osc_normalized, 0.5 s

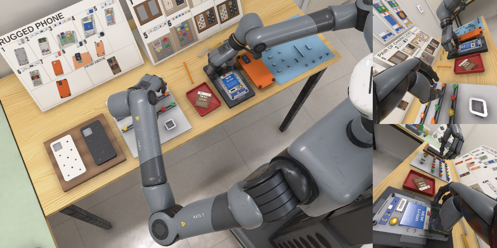R 526 -33 31, -9 7 -99, 40 92 3, 10, tips 16 27 110, 25 62 109, 6 44 75, -13 40 67. L 560 211 104, 4 -18 -98, -49 86 -17, 21, tips 17 -28 123, 25 -66 125, 6 -65 125, -14 -66 121. Base. Camera 62 438 1147, 32 -21 -93, -61 -79 -3

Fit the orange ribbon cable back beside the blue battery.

[-0.001, 0.000, 0.030, 0.000, 0.000, 0.000, 0.87, 0.006, 0.026, -0.018, 0.000, 0.000, 0.000, 0.000, 0.000, 0.000, 0.000, 0.000, 0.000, 0.000, 0.000, 0.000, 0.000, 0.000, 0.000, 0.57, 0.000, 0.000, 0.000, 0.000, 0.000, 0.000, 0.000, 0.000, 0.000, 0.000, 0.000, 0.000, 0.000, 0.000, -0.001]
